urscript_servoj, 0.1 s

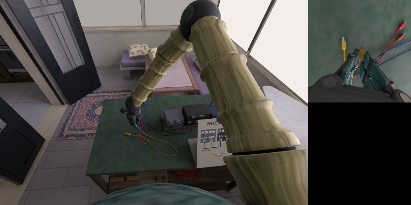R joints 113 5 28 104 91 26 -135, 712 -6 86, 18 5 -98, 71 -70 9, 14. Torso joints 760. Base. Head -12 45. Camera 130 -17 851, 69 -15 -71, -21 -98 0
servoj([1.9736, 0.0858, 0.4934, 1.8109, 1.5911, 0.4480, -2.3572])
rq_move(223)
set_torso([0.760])
set_base([0.000, 0.000, 0.0000])
set_head([-0.2108, 0.7865])

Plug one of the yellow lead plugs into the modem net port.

servoj([1.9985, 0.1281, 0.4891, 1.9051, 1.2361, 0.4476, -1.9738])
rq_move(255)
set_base([0.000, 0.000, 0.0002])
